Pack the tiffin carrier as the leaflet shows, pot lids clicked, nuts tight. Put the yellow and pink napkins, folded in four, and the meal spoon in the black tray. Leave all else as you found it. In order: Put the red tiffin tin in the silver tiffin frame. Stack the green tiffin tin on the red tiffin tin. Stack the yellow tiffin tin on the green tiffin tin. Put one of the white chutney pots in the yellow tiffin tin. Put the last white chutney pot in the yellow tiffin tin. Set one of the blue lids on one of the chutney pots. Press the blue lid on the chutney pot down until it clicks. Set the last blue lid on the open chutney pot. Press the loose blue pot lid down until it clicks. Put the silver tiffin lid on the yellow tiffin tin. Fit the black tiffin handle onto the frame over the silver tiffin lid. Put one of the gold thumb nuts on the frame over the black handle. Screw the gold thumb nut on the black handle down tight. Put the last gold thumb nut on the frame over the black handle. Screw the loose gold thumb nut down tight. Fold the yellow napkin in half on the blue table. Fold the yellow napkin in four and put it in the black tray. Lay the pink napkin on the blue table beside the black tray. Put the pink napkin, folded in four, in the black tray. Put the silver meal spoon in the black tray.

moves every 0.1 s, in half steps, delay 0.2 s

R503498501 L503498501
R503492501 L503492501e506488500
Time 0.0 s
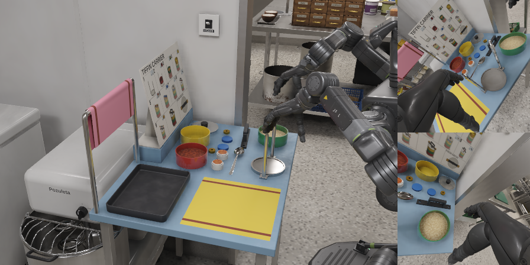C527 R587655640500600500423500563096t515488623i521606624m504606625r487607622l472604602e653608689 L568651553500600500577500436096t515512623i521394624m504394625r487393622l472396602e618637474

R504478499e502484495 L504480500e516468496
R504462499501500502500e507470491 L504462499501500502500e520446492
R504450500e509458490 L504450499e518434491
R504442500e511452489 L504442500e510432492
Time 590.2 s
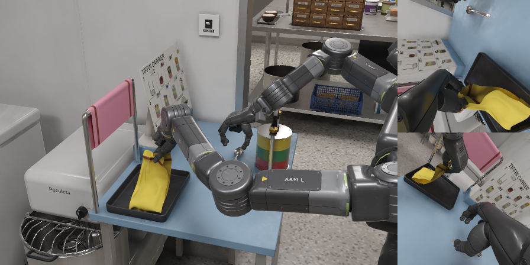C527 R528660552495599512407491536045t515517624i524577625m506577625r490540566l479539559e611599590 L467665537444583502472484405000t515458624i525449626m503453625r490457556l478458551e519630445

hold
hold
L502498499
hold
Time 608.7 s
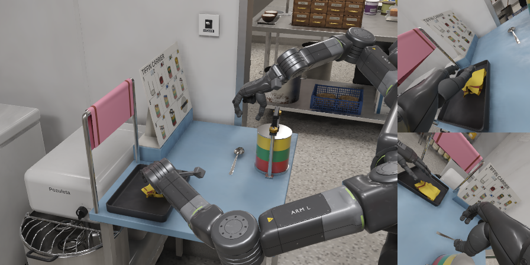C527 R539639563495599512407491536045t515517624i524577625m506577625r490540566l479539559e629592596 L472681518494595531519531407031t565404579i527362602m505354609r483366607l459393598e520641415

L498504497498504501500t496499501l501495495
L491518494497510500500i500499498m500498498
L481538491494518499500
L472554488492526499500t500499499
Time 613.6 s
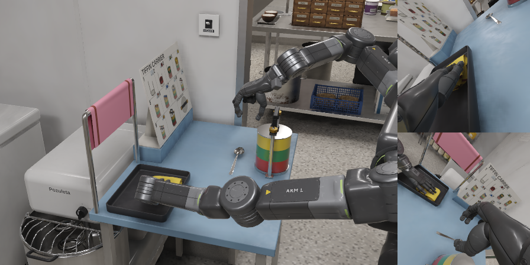C527 R539639563495599512407491536045t515517624i524577625m506577625r490540566l479539559e629592596 L470708532501598521498521402030t555396574i527356597m505346602r482356597l460377585e527646456

hold
hold
hold
hold
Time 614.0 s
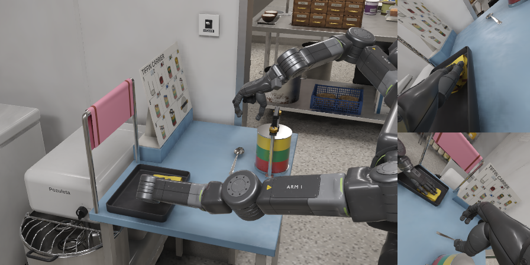C527 R539639563495599512407491536045t515517624i524577625m506577625r490540566l479539559e629592596 L470708533501598522498522402030t555396574i527356597m505346602r482356597l460377585e528645459

hold
L504496495
hold
hold
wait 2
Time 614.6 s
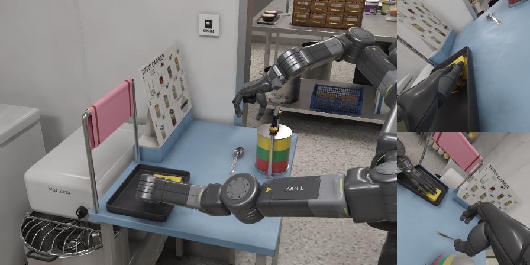C527 R539639563495599512407491536045t515517624i524577625m506577625r490540566l479539559e629592596 L470708533501598521498521402030t555396574i527356597m505346602r482356597l460377585e528646457

L503484498
L502470496
L501458492e479492456
L501450492
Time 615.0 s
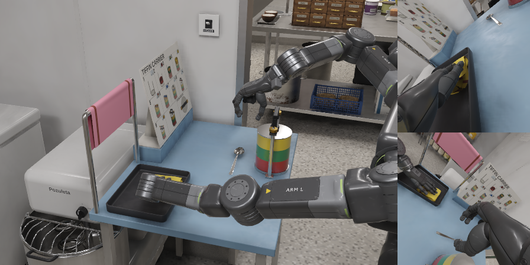C527 R539640564495599512407491536045t515517624i524577625m506577625r490540566l479539559e629592596 L470706533501598521498521402030t555396574i527356597m505346602r482356597l460377585e526646454

L502448486501494502500
L506450481503488500500
L508458470506480501500
L511460463508474501500
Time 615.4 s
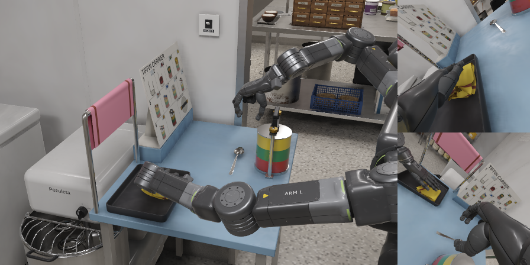C527 R539639563495599512407491536045t515517624i524577625m506577625r490540566l479539559e629592596 L471696530499598522502522402030t555396574i527356597m505346602r482356597l460377585e522644441

L516464460510470500500
L518466463510468500500
L518472466510468500500
L518476470510470500500
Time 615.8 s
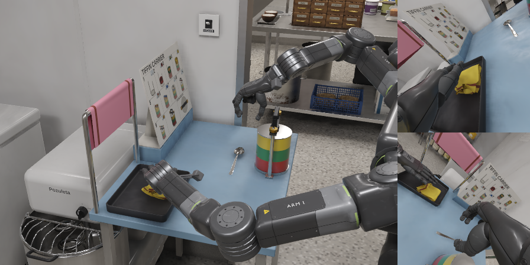C527 R539639563495599512407491536045t515517624i524577625m506577625r490540566l479539559e629592596 L473689523493596527522528406030t555396574i527356597m505346602r482356597l460377585e520642421

L519482475510470500500
L518486480510470503500
L516490481510468503500e510514469
L515492482508468501500
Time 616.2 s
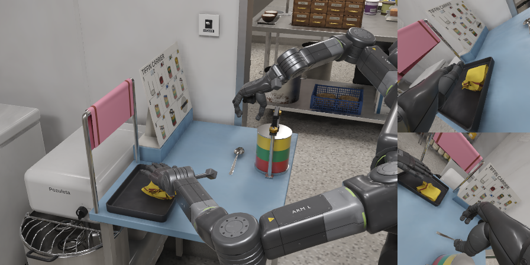C527 R539639563495599512407491536045t515517624i524577625m506577625r490540566l479539559e629592596 L476685517485594531541535416030t555396574i527356597m505346602r482356597l460377585e520640409

L513490484510468503500
L513492484508468504500
L516494484508468504500
L516494484508470504500
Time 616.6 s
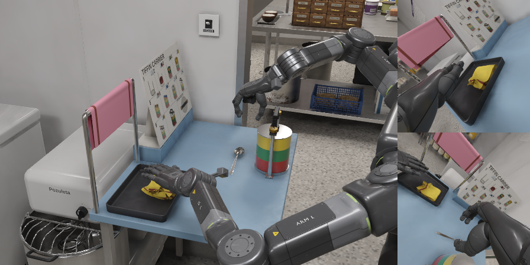C527 R539639563495599512407491536045t515517624i524577625m506577625r490540566l479539559e629592596 L478683514475591533558541429030t555396574i527356597m505346602r482356597l460377585e524648404

L514494485508472504500
L511494488507476503500
L509496491506482501500
L507496493504486502500
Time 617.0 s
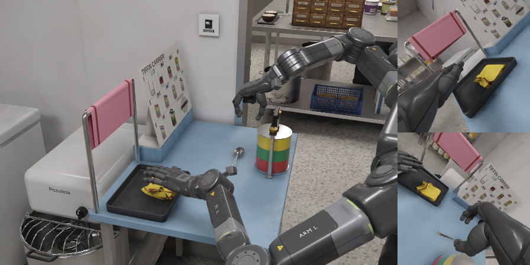C527 R539639563495599512407491536045t515517624i524577625m506577625r490540566l479539559e629592596 L480682511467589532570546445030t555396574i527356597m504346602r482356597l460377585e528655404

hold
hold
hold
hold
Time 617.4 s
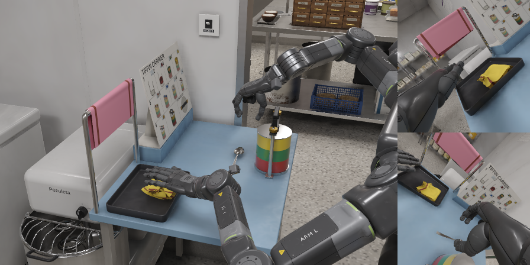C527 R539639563495599512407491536045t515517624i524577625m506577625r490540566l479539559e629592596 L481682510464588531573547450030t555396574i527356597m505346602r482356597l460377585e529657404

hold
L503498500
L501498502
L501498502
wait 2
Lt501500500i500499498
Lt511508504i500503503m500503502r500501502
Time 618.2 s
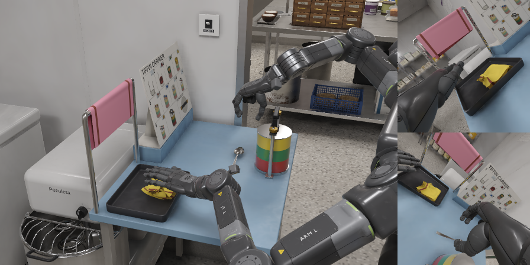C527 R539639563495599512407491536045t515517624i524577625m506577625r490540566l479539559e629592596 L481682510464588531573547450030t555396574i527356597m504346602r482356597l460377585e529657405

Lt523533520i499515514m501513511r501524518l501507506
Lt514562538i498523519m501527518r504574519l506543519
Lt480585545i498529519m502539519r507598483l515576501
Lt441586531i499522512r506575454l517572469
